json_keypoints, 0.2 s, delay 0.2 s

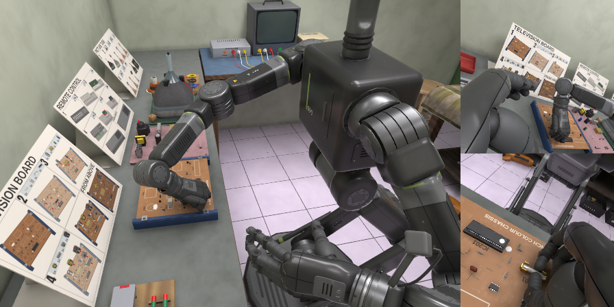R 429 11 19, 2 -22 -98, -100 -4 -1, 0, tips 19 36 106, 19 54 107, 7 45 63, -10 43 56, -22 42 51. L 277 352 281, 9 -96 -27, -99 -8 -7, 96, tips 15 12 123, 21 -106 124, 4 -106 125, -13 -107 122, -28 -104 102. Base. Camera 414 658 685, -11 -79 -60, -99 15 -1
{"right": {"points": [427.3, 37.6, 136.6, 439.4, 11.8, 19.6, 419.4, 10.9, 19.4], "thumb": [19.4, 35.9, 106.0], "index": [19.0, 54.4, 107.3], "middle": [6.9, 45.0, 62.7], "ring": [-9.9, 43.4, 55.7], "little": [-21.9, 41.9, 51.1]}, "left": {"points": [265.9, 467.1, 312.4, 219.4, 347.5, 276.6, 334.7, 356.4, 284.7], "thumb": [15.0, 12.0, 123.1], "index": [21.1, -105.7, 124.2], "middle": [4.0, -106.2, 125.3], "ring": [-12.6, -106.9, 121.5], "little": [-28.1, -104.4, 102.2]}, "base": [0.0, 0.0, 0.000]}

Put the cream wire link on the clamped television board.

{"right": {"points": [429.0, 30.7, 152.0, 442.3, 4.0, 35.1, 416.5, 4.5, 34.8], "thumb": [18.9, 31.4, 105.9], "index": [18.0, 61.7, 107.2], "middle": [6.9, 44.1, 68.7], "ring": [-9.8, 41.6, 61.1], "little": [-21.4, 40.2, 55.3]}, "left": {"points": [265.8, 467.0, 312.7, 219.3, 347.4, 276.6, 334.7, 356.4, 284.8], "thumb": [15.0, 11.9, 123.1], "index": [21.1, -105.6, 124.2]}, "base": [0.0, -0.1, 0.000]}
